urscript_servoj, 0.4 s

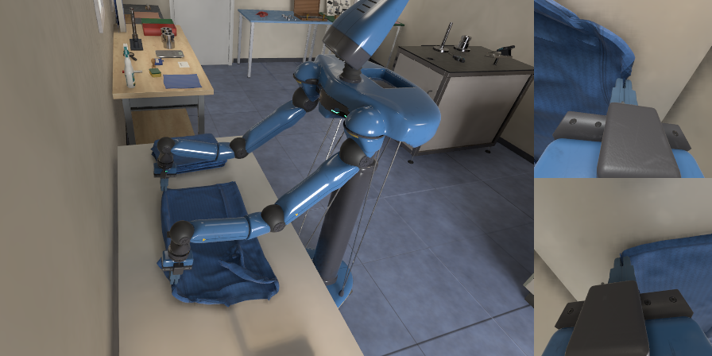R joints 4 44 58 1 -95 87, 705 -254 42, 13 0 -99, -99 0 -13, 4. L joints 5 46 57 1 -92 83, 721 265 49, 18 0 -98, 98 -4 18, 3. Torso joints 600. Base. Camera 746 1024 1061, -32 -74 -60, -94 32 10
servoj([0.0652, 0.7760, 1.0155, 0.0097, -1.6656, 1.5113]) # right
rq_move(245) # right
servoj([0.0832, 0.7980, 0.9903, 0.0164, -1.6114, 1.4531]) # left
rq_move(246) # left
set_torso([0.600])
set_base([0.000, 0.000, 0.0000])

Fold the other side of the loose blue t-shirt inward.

servoj([0.0665, 0.6998, 1.2266, 0.0092, -1.7577, 1.5109]) # right
rq_move(254) # right
servoj([0.0888, 0.7274, 1.2135, 0.0219, -1.7331, 1.4629]) # left
rq_move(255) # left
